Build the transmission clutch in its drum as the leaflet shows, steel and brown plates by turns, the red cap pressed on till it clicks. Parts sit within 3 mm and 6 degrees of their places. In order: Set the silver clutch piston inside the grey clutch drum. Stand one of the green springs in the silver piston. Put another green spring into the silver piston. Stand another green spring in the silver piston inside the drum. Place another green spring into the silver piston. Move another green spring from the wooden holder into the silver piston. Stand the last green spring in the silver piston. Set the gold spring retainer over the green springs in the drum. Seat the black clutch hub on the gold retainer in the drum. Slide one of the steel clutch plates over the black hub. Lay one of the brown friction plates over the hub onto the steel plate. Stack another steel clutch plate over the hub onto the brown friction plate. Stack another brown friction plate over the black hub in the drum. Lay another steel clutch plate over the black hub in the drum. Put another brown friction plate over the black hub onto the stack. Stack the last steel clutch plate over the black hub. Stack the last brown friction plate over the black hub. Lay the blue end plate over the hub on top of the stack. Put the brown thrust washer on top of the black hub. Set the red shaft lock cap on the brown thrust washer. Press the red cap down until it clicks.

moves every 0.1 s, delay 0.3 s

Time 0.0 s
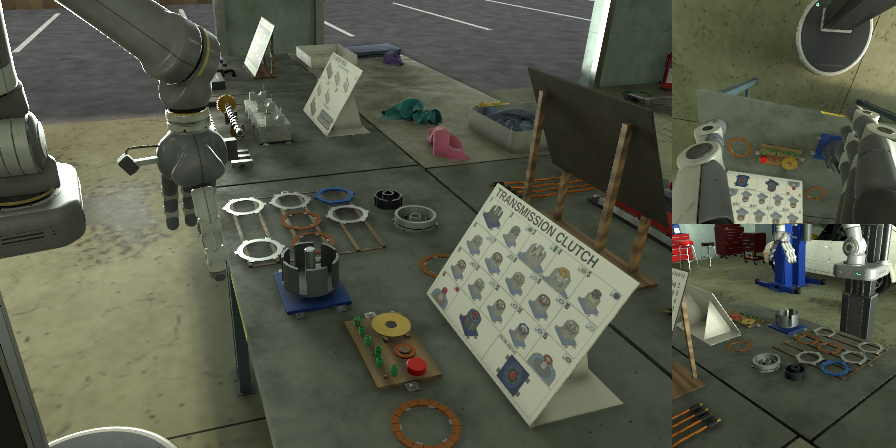C528 R452611445500600500458500591153t500408676i530590678m500590678r470590678e367501477

hold
B503500503
B512500512
B525500523
R503501503 B536501534
B545502543
B553502550
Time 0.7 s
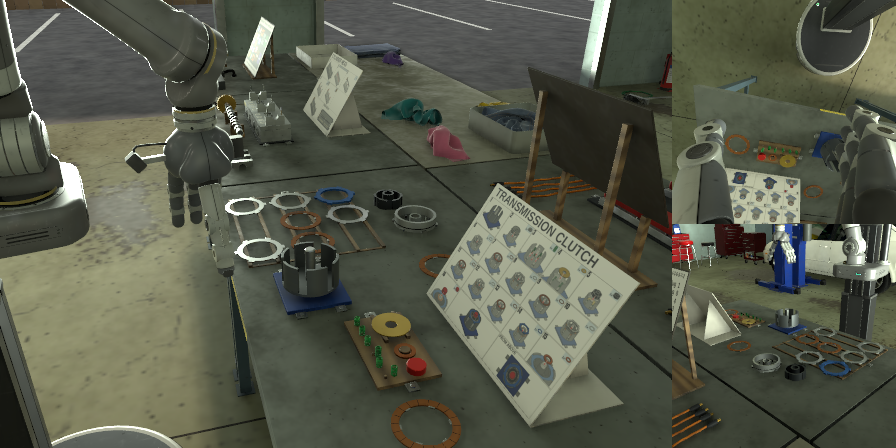C528 R456611449500600500456500590153t500408676i530590678m500590678r470590678e370501478

B559503554
B562503558
R501500502 B563503558
B561503556
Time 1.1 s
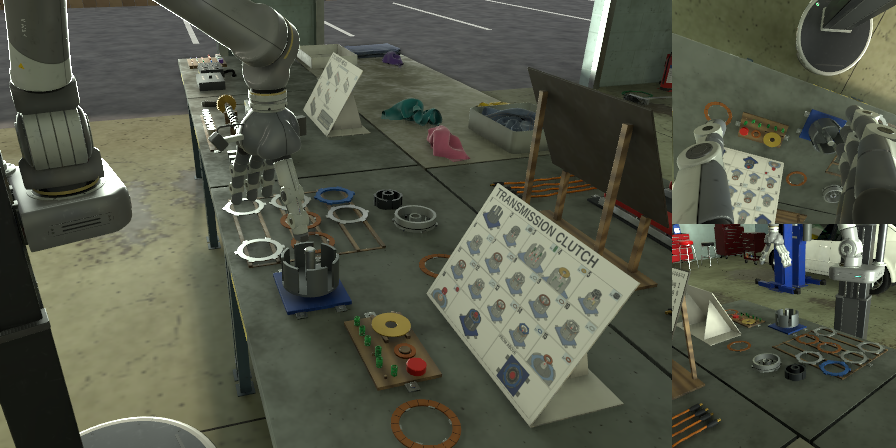C528 R480611476500600500444500583153t500408676i530590678m500590678r470590678e389501492

B556503553
B549502546
B541502537
R498499498 B530501528
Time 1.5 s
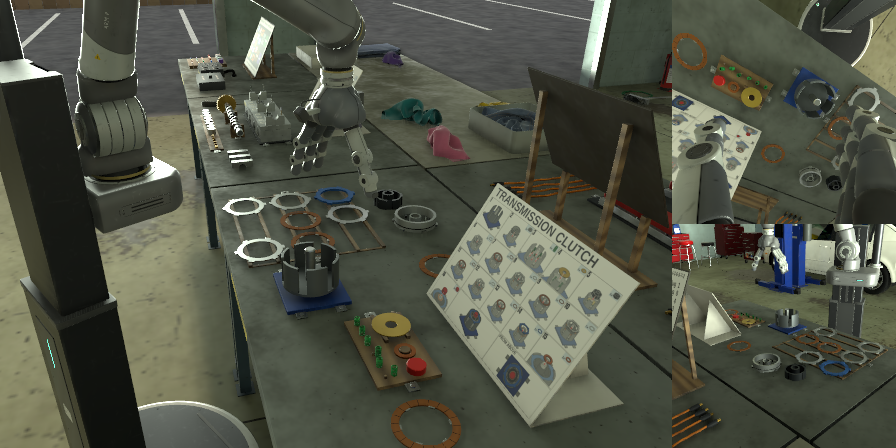C528 R507611517500600500430500572153t500408676i530590678m500590678r470590678e414502515

B518501516
R498499496
hold
hold
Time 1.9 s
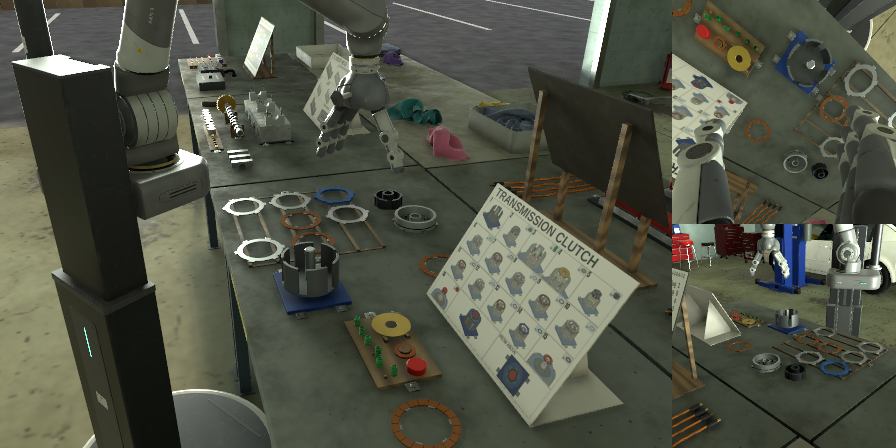C528 R518611543500600499423500564153t500408676i530590678m500590678r470590678e427501533

hold
hold
Ri500503499r500503499
Ri500513494r500513494
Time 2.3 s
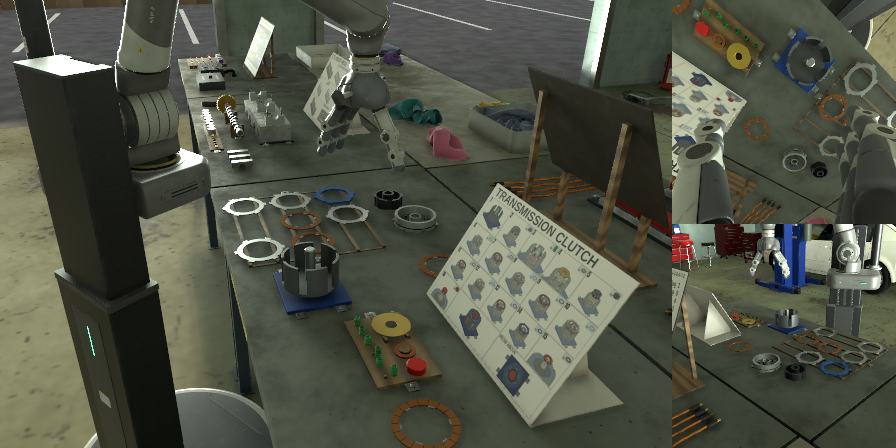C528 R518611542500600500423500564153t500408676i530590678m500590678r470590678e428501534

Ri500520490r500520490
R500500500i500527483r500527483
Ri500521485r500521485
Ri500513490r500513490
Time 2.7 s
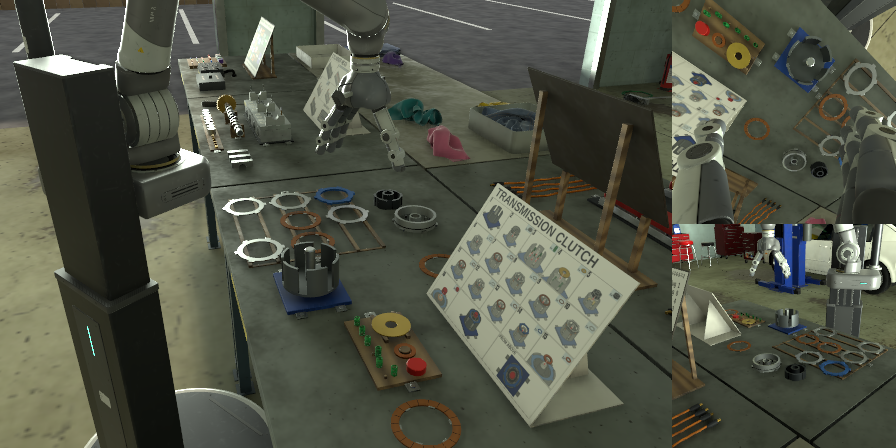C528 R518611543500600500423500564153t500408676i530598675m500590678r470598675e428501535

Ri500507494r500507494
hold
hold
Ri500502498r500502498
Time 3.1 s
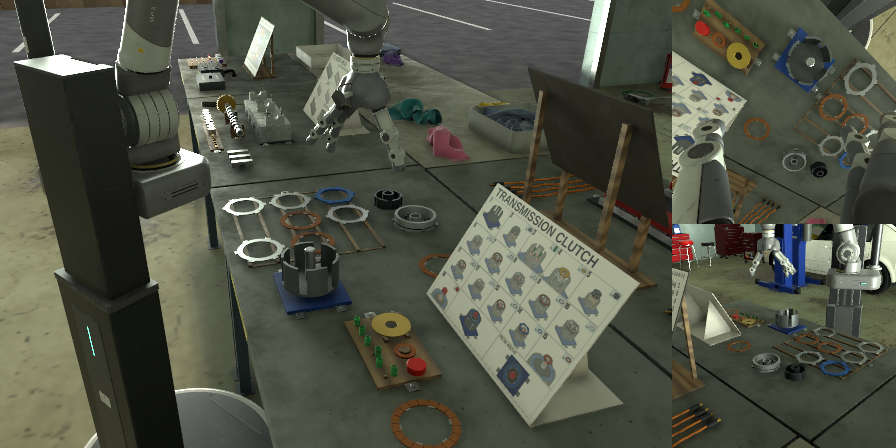C528 R518611543500600500423500564153t500407676i530623658m500590678r470623658e428501534

hold
R500499500e498504502
Re497507503
Re496508503
Re496509503
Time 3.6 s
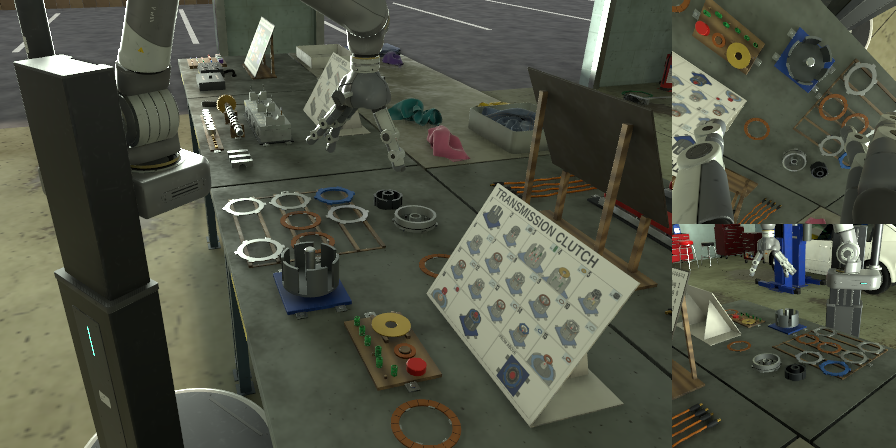C528 R518611543500600500423500564153t500407676i530623659m500590678r470623659e428501534

Re496511503
Re495513504
Re495514504
Re495515504
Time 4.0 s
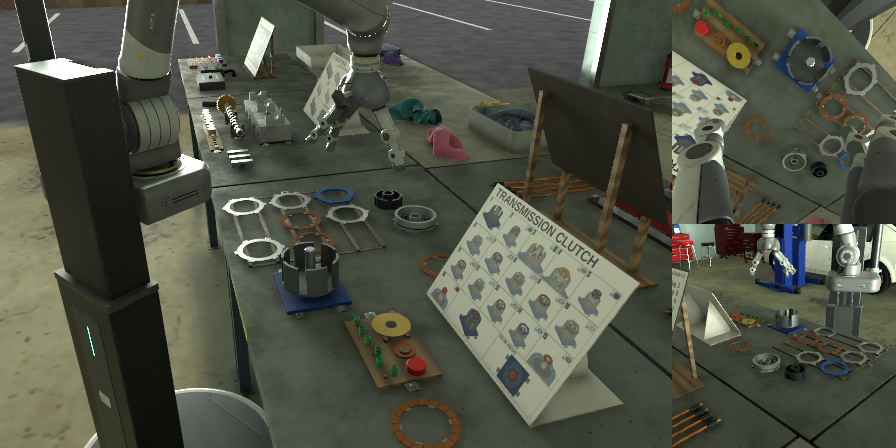C528 R518611543500600500423500564153t500407676i530623659m500590678r470623659e426505536

Re495517504
Re495518504
Re495518504
Re496518504
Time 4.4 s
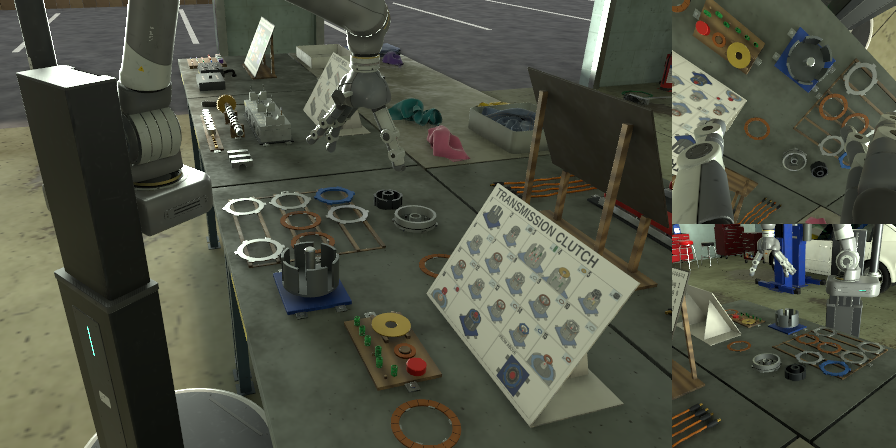C528 R518611543500600500423500564153t500407676i530623659m500590678r470623659e424511538

Re496518504
Re497519503
Re497519503
Re498519503
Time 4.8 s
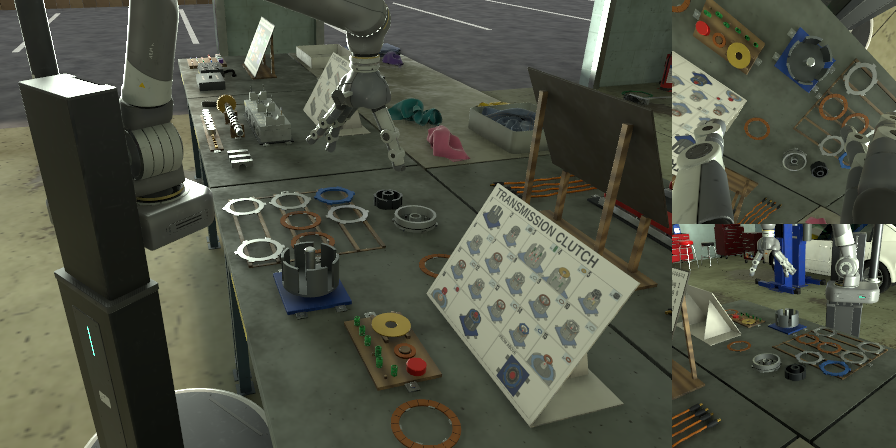C528 R518611543500600500423500564153t500407676i530623659m500590678r470623659e422519540

Re498519502
Re499520501
Re499520501
Re499520501
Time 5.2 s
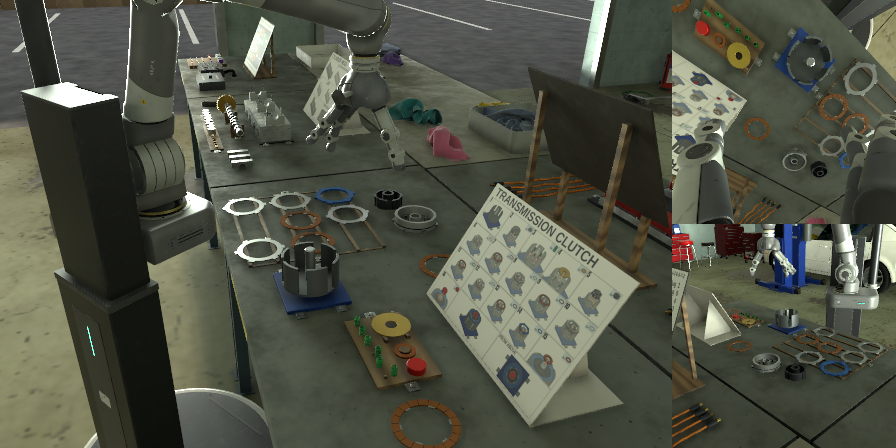C528 R518611543500600500423500564153t500407676i530623659m500590678r470623659e420527542

Re500520501
Re500520500
Re501518500
R500501500e501515500
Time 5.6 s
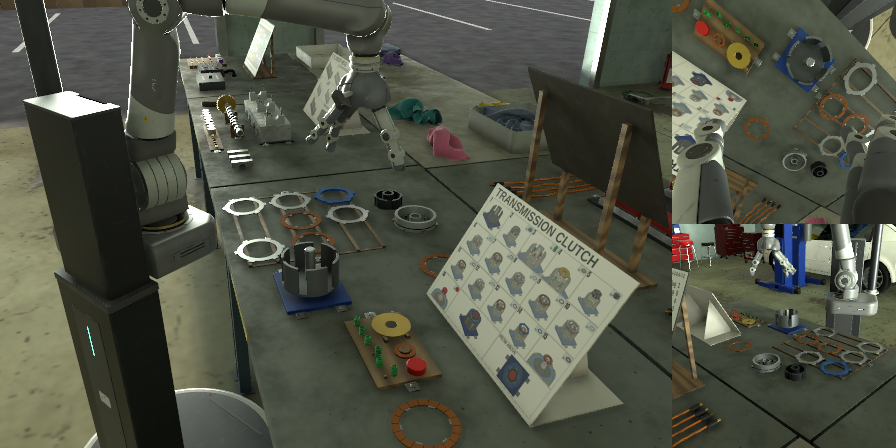C528 R518611543500600500423500564153t500407676i530623659m500590678r470623659e419536542

Re501511498
Re501509496
hold
Re501505497
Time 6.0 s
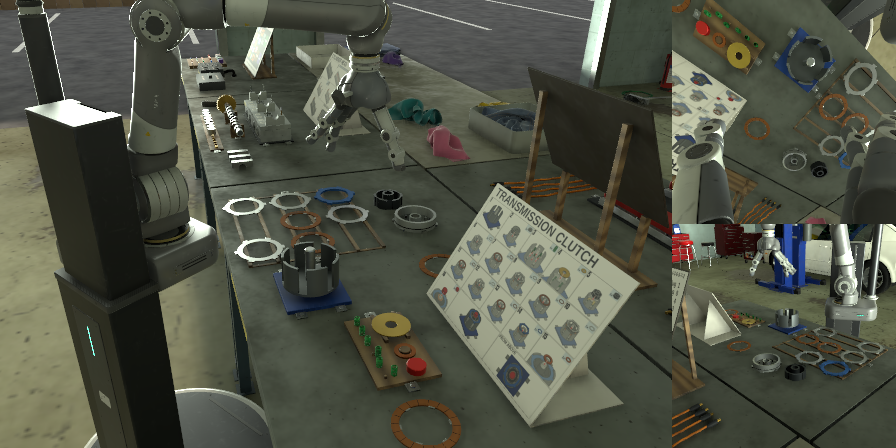C528 R518611543500600500423500564153t500407676i530623659m500590678r470623659e419544543

hold
hold
hold
hold
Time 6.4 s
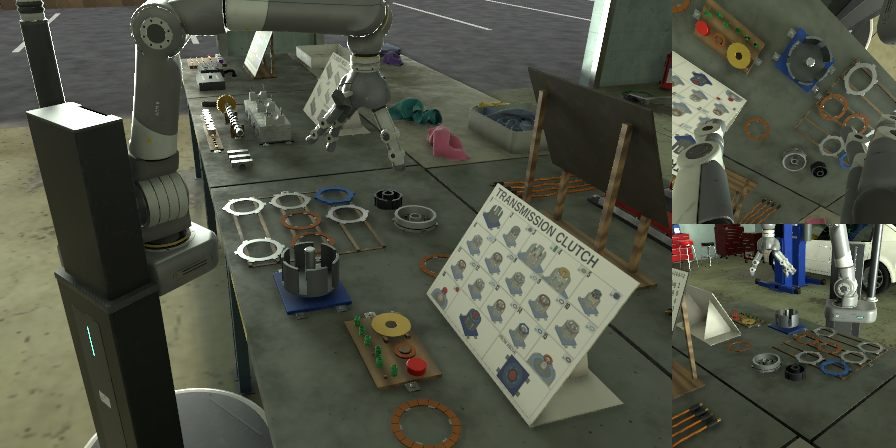C528 R518611543500600500423500564153t500407676i530623659m500590678r470623659e419547541

R505507510500506500500t500505500i500502498m500495500r500502498
R511514522500513500500t500512500m500488500e512503500
R516522530500517500500t500511500m500489500
R517526535500519500500t500510499m500490499
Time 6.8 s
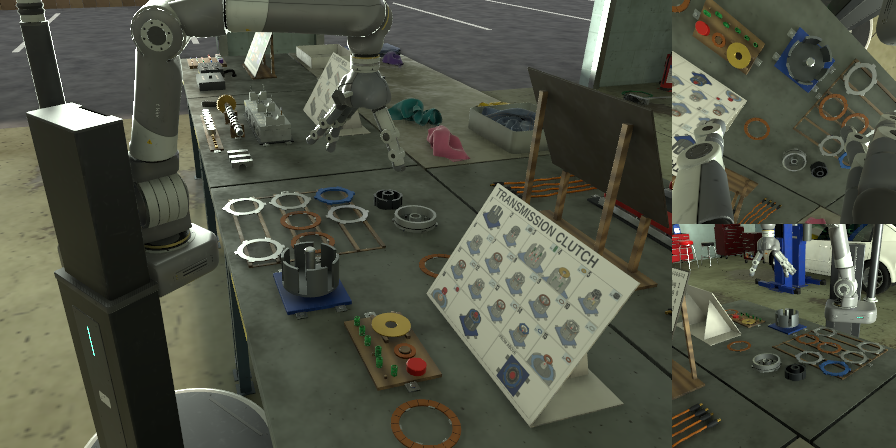C528 R518611543500600500424500565153t500408676i530623659m500590678r470623659e419547541

R517528535500520500500t500508499m500490499
R518529536500520499500t500507500m500489500
R518529537500521499500t500506500m500488500
R518529537500521499500t500507500m500488500
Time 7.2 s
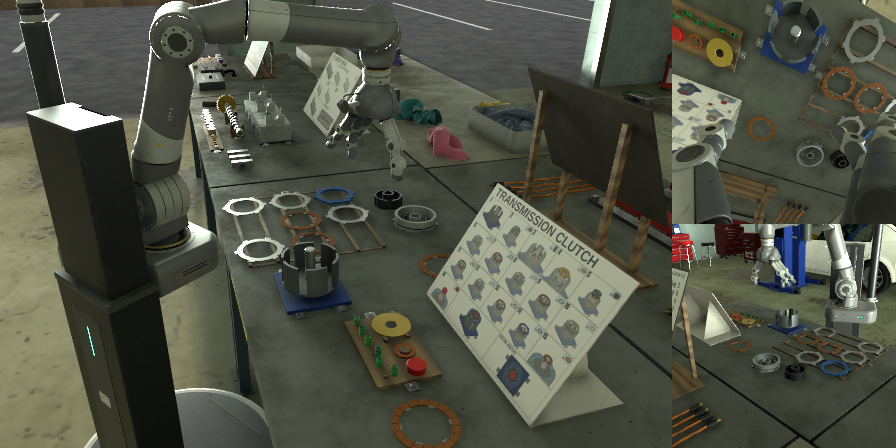C528 R525621557499600500444500583130t500421676i530622660m500575678r470622660e427549540

R518529537501520499500t500507500m500488500
R518529536501520499500t500508499m500488500
R519528536501521499500t500509499m500488500
R518528536500521499500t500509500m500488500e529517510
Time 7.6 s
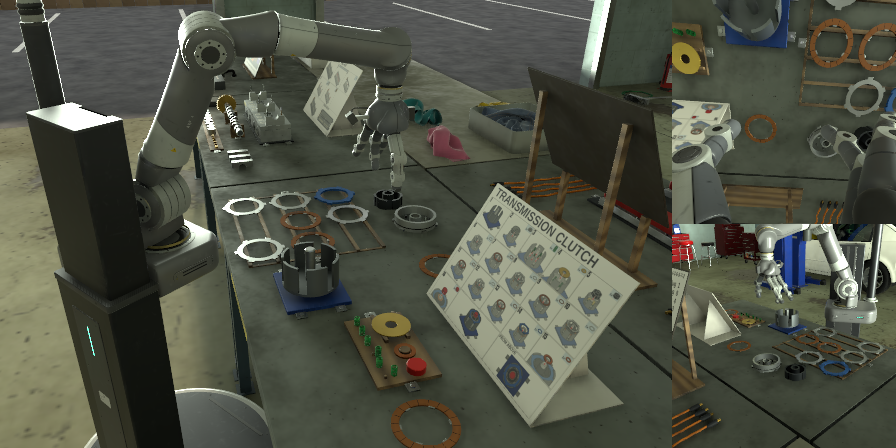C528 R534634573499600499474500596107t500429676i530622660m500560678r470622660e440554540

R518529537500520498500t500509500m500488500
R519529536501520498500t500510500m500488500
R519528536501520499500t500510500m500488500
R518529536501521499500t500510500m500495500
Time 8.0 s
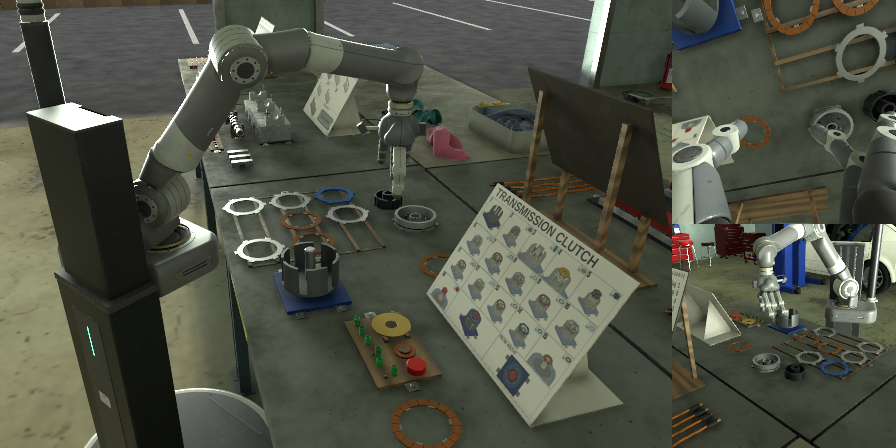C528 R542647589499600499506501600083t500439676i530622660m500545678r470622660e455562544

R518529537501521499500t500512500m500495500
R518528536500520499500t500512500
R519529536500520499500t500512500m500497500
R518528534501519499500t500512500
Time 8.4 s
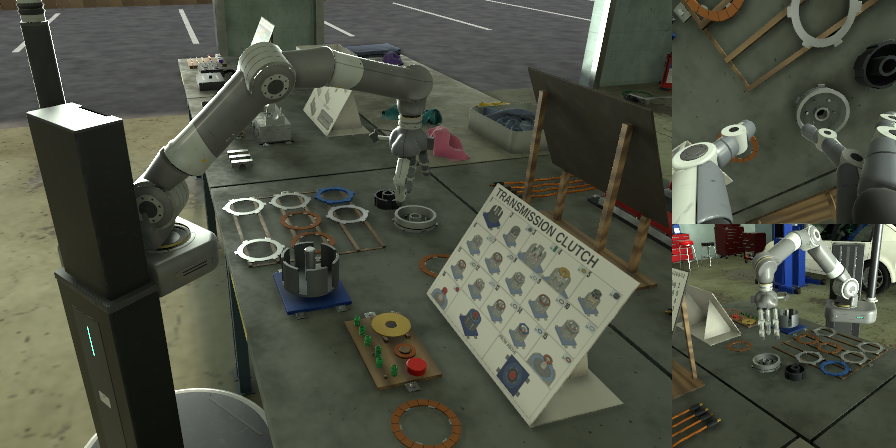C528 R551660605499600500538501593061t500450676i530622660m500534678r470622660e467571553

R514525526501515498500t500502499i500502498m500494499r500502498
R509520517501510498500t500503500i500503497m500499500r500503497
R505510507501505499500t500503499i500503497m500497499r500503497
R502502501t500508499i500500499m500492498r500500499
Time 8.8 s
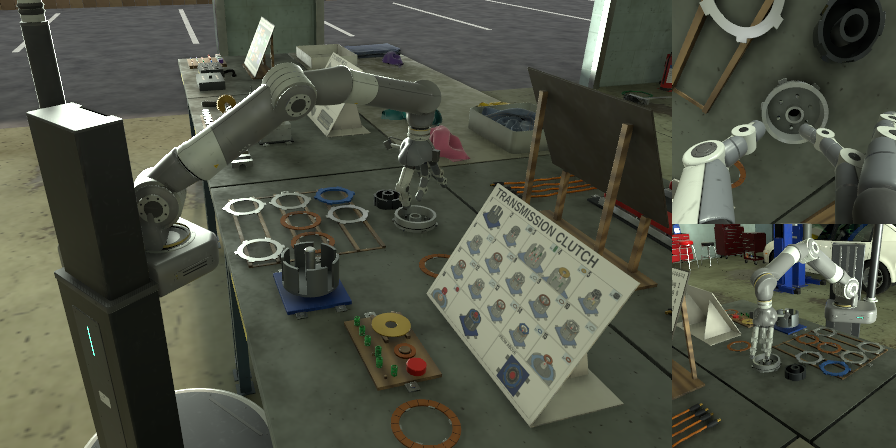C528 R559673620499600500563501578044t500464676i530622660m500531678r470622660e477584566

Rt500501500i500504497m500501500r500503497
Rt500501500i500503497m500504501r500503497
R500500500t500499501i500503497r500503497
Ri500505496m500503501r500503497
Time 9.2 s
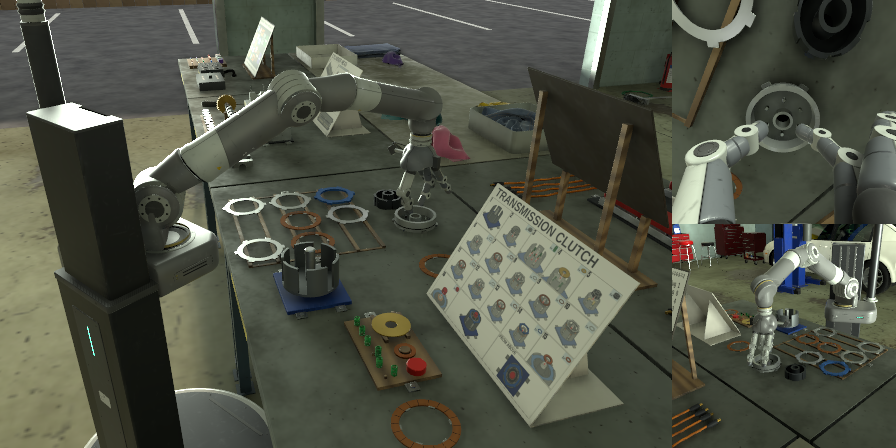C528 R561677623500600500568500573034t500468675i530619662m500525677r470619662e480589570

R500501500i500505496r500503497
R500508500r500504497e503504498
R501514500i500503497e505507498
R501515500r500505496e504506499
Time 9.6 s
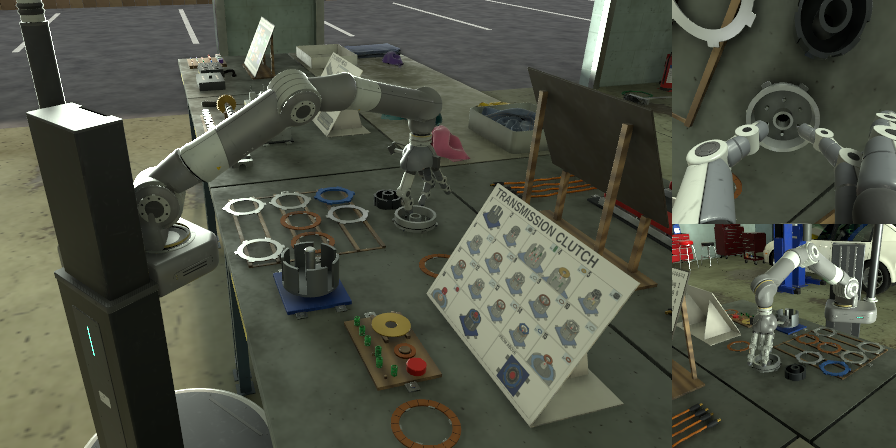C528 R561677623500600500568500573040t500467676i530620661m500530678r470617664e480589570

R500512501r500505496e503504499
R499511500i500501499r500505496
R500510500
R500506500
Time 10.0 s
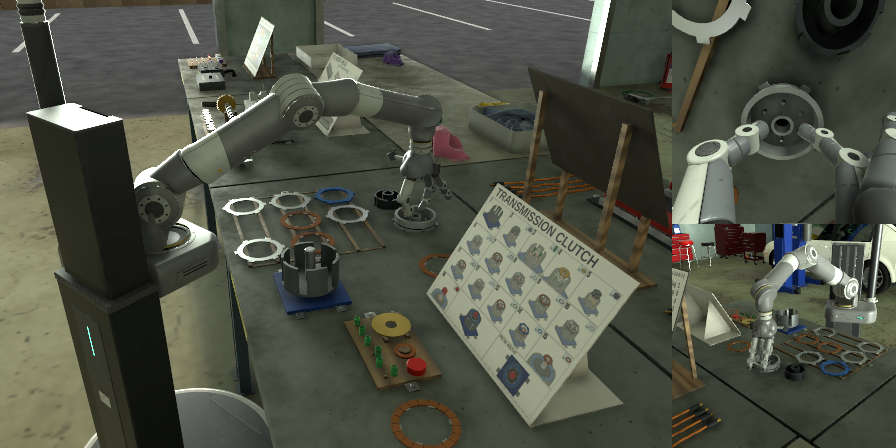C528 R561682623500600500568500573040t500467676i530624658m500530678r470621661e481591569

hold
Rm500502500
hold
Rt500505500m500497500
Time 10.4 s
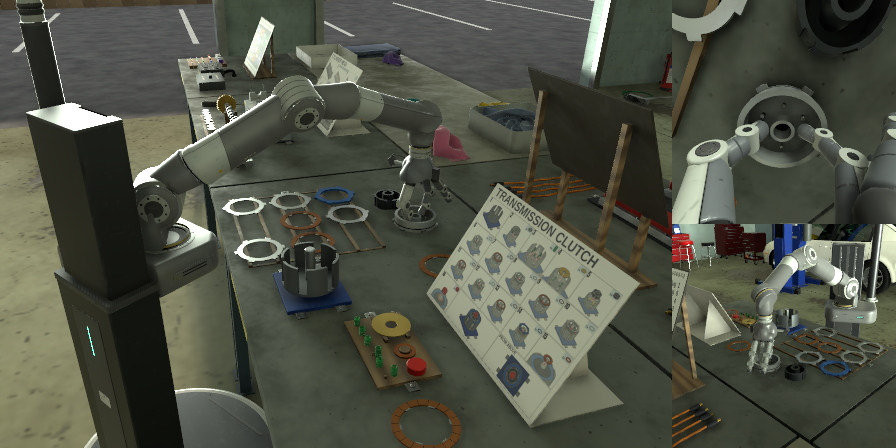C528 R561686623500600500568500573039t500467676i530624657m500529678r470624657e482592569

Rt500510500m500496500
Rt500505500
Rt500501500m500496501
Rm500496500
Rt500499500m500495500
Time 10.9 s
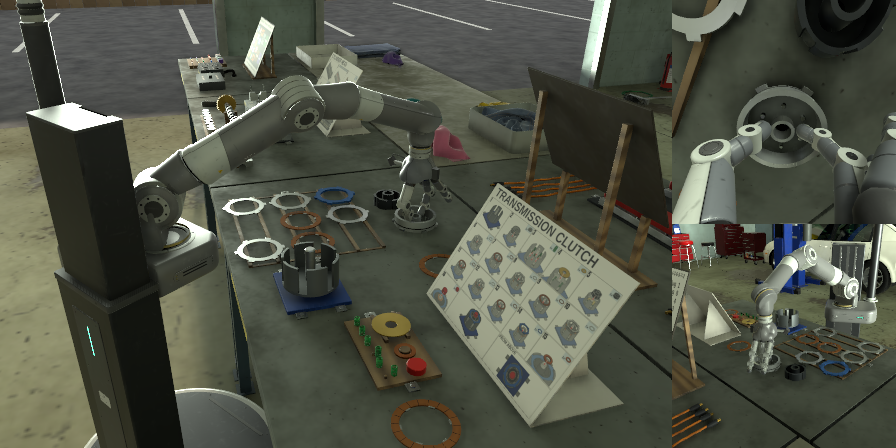C528 R561686623500600501568500573032t500472676i530625657m500526678r470625657e482592569

Rt500507498i500498502m500493497r500498502
Rt500513496i500493506m500485494r500494505
R499499499t500517494i500493506m500479491r500493506
R498493498i500492506m500480492r500492506
R496487494500499500500t500515495i500492506m500479492r500492506
